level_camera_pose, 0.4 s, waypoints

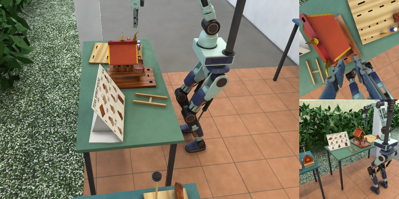R -67 757 1748, -2 100 3, 10 -2 99, 26. Base. Camera 1903, 2 63 78, 100 -4 0
R483689687498600503510498599026 B500500500

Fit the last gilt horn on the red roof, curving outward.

R484706710494600507555498583026
